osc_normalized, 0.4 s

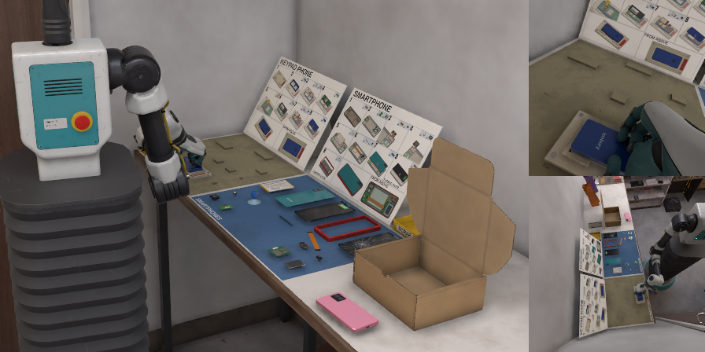R 457 -391 18, 33 6 -94, 19 -98 0, 10, tips 18 28 104, 18 64 105, 6 44 70, -10 40 62, -21 40 56. Base. Camera -1891 90 956, 88 -28 -38, -29 -96 1

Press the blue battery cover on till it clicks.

[-0.010, -0.009, 0.117, -0.001, -0.014, -0.011, 0.48, -0.009, -0.087, 0.047, -0.018, 0.086, 0.046, 0.000, 0.000, 0.023, 0.001, 0.006, 0.024, -0.004, -0.003, 0.016, 0.000, 0.000, 0.000]
